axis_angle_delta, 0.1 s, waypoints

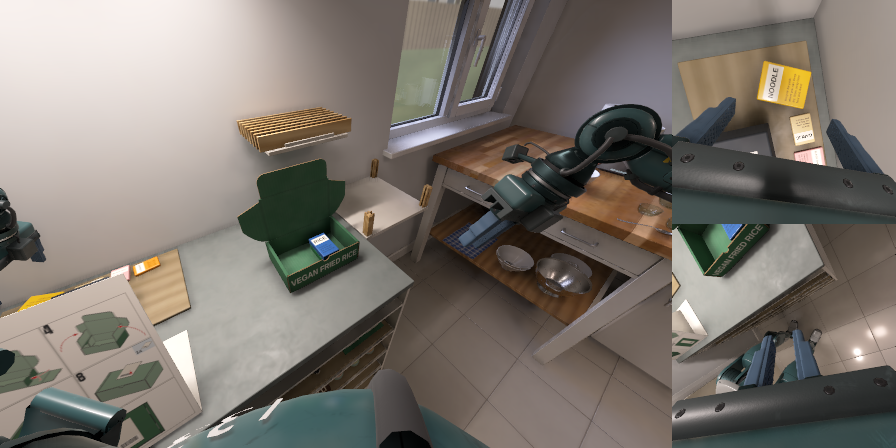R 453 -163 276, 1 41 -91, 46 -81 -36, 22. L 276 767 147, -14 34 -93, 92 39 0, 110. Base. Head 12 40. Camera 113 17 558, 75 16 -64, 20 -98 0

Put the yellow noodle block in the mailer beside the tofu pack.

right rotation: 0.23 -0.97 -0.11 0.4
left position: -0.2 0.4 -1.0
base: 0.0 0.0 0.0
head: -0.2 0.0
